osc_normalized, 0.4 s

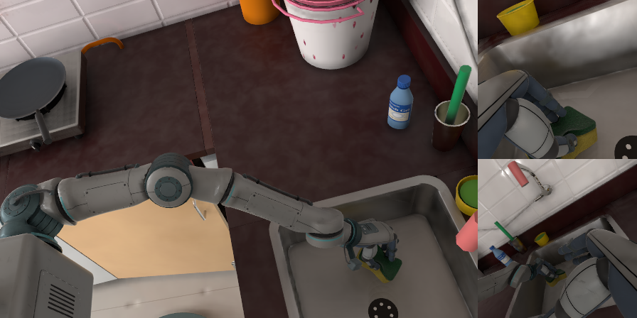R 488 -116 1007, 17 93 -32, 98 -19 -5, 93, tips 15 -10 122, 21 103 119, 4 105 123, -13 105 119, -28 102 98. L 769 107 751, 14 -29 -95, -94 -35 -3, 27, tips 17 -21 123, 21 -61 122, 4 -63 124, -13 -64 120, -28 -58 108. Camera 603 -241 1807, -12 56 -82, 97 -11 -21

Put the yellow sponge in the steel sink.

[0.000, 0.000, 0.000, 0.000, 0.000, 0.000, -1.00, 0.000, 0.000, 0.000, 0.000, 0.000, 0.000, 0.000, 0.000, 0.000, 0.000, 0.000, 0.000, 0.000, 0.000, 0.000, -0.002, 0.000, -0.288, 0.000, 0.000, 0.000, 0.75, 0.000, 0.000, 0.000, 0.000, 0.000, 0.000, 0.000, 0.000, 0.000, 0.000, 0.000, 0.000, 0.000, 0.000, 0.000]
